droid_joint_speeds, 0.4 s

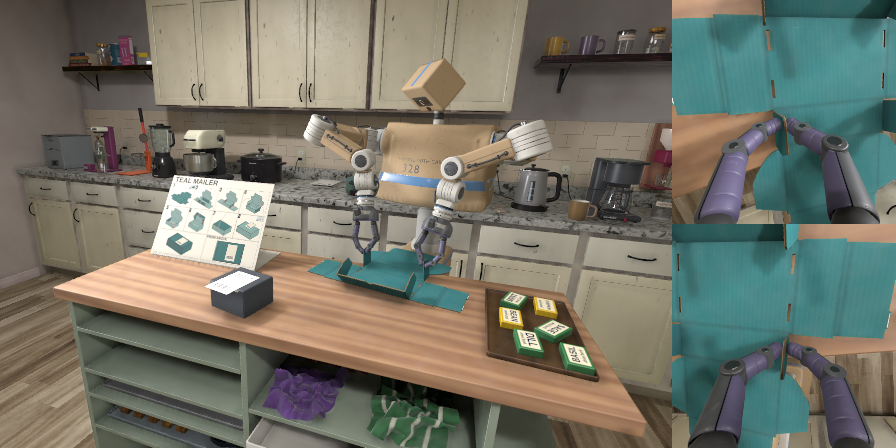R joints 102 17 -118 119 -56 -18 -84, 363 -113 62, 26 17 -95, 5 -99 -16, 1, tips 0 -8 146, 0 10 147. L joints 101 13 -116 117 -57 -18 -82, 363 92 62, 26 -17 -95, -4 -98 17, 1, tips 0 8 147, 0 -10 147. Torso joints 550. Base. Camera 1411 365 468, -84 -48 -27, -50 86 3

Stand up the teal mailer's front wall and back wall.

[-0.03, 0.04, 0.01, -0.14, 0.05, 0.16, -0.14, 1.00, 0.000, 0.057, -0.040, 0.000, -0.085, -0.065, -0.02, 0.07, 0.00, -0.10, 0.06, 0.13, -0.15, 1.00, 0.000, -0.063, -0.047, 0.000, 0.091, -0.073, 0.000, 0.000, 0.000, 0.000]
